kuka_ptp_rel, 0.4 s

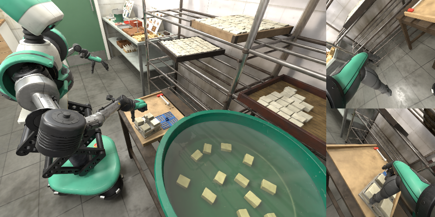R joints 104 78 -126 133 28 -29 54, 427 -175 778, 13 9 -99, 82 55 16, 72, tips 15 -12 123, 15 105 124, 6 44 75, -10 41 66, -22 39 60. L joints -36 19 51 144 56 -75 -11, 289 404 813, 0 0 -100, -100 0 0, 96, tips 15 12 123, 21 -106 124, 4 -106 125, -13 -107 122, -28 -104 102. Torso joints 193. Base. Camera 271 -834 1390, 32 68 -66, 91 -42 0

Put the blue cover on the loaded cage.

R: PTP_REL {A1 -5.03, A2 -2.25, A3 1.46, A4 -2.85, A5 -6.92, A6 1.87, A7 5.37}
R: GRIP(71.5)
L: PTP_REL {A1 -0.10, A2 -0.14, A3 0.11, A4 0.11, A5 0.07, A6 0.03, A7 -0.08}
